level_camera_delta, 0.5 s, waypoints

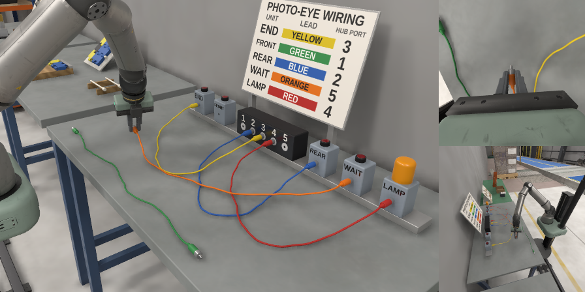R -268 520 1199, -12 94 32, 93 0 36, 14. Base. Camera 573, 0 44 90, 100 0 0

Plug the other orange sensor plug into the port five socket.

R582453460500538500486 B500500500
